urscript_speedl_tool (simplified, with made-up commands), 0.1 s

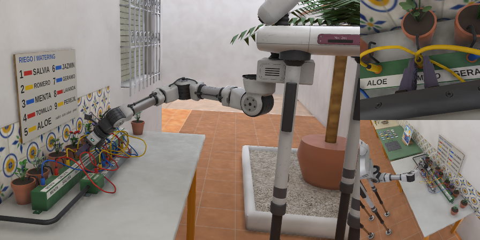R -415 495 1433, -70 71 6, 8 0 100, 12. Base. Camera 592, 1 23 97, 100 -2 0

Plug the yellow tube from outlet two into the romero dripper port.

speedl(in_tool([-0.027, 0.003, 0.028, 0.00, 0.00, 0.00]), a=5)
rq_move(254)
set_base([0.000, 0.000, 0.00])
